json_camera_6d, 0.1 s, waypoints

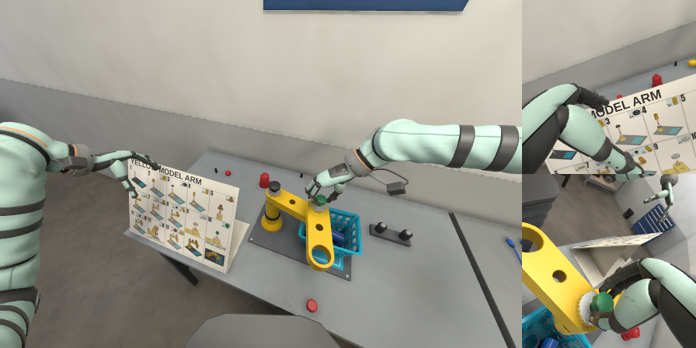R 160 67 460, 0 71 70, -100 -5 5, 24, tips 12 21 104, 20 57 105, 5 58 105. L -297 14 449, 42 68 60, -11 69 -71, 81, tips 13 10 103, 18 -89 104, 3 -90 105. Base. Head 2 40. Camera 632, 0 -72 -70
{"right": {"position": [0.160, 0.067, 0.460], "rotation": [-0.069, 0.700, -0.711, -0.998, -0.049, 0.048], "gripper": 0.024, "thumb": [0.012, 0.021, 0.104], "index": [0.020, 0.057, 0.105], "middle": [0.005, 0.058, 0.105]}, "left": {"position": [-0.297, 0.014, 0.449], "rotation": [0.901, -0.229, -0.370, -0.115, 0.695, -0.710], "gripper": 0.081, "thumb": [0.013, 0.010, 0.103], "index": [0.018, -0.089, 0.104], "middle": [0.003, -0.090, 0.105]}, "base": [0.000, 0.000, 0.000], "head": [0.027, 0.699]}

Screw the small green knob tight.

{"right": {"position": [0.160, 0.067, 0.460], "rotation": [-0.146, 0.692, -0.707, -0.989, -0.102, 0.105], "gripper": 0.022, "thumb": [0.013, 0.023, 0.104], "index": [0.020, 0.057, 0.105], "middle": [0.005, 0.057, 0.105]}, "left": {"position": [-0.296, 0.014, 0.449], "rotation": [0.902, -0.226, -0.368, -0.115, 0.696, -0.709], "gripper": 0.081, "thumb": [0.013, 0.010, 0.103], "index": [0.018, -0.089, 0.104], "middle": [0.003, -0.090, 0.105]}, "base": [0.000, -0.001, -0.001], "head": [0.028, 0.699]}
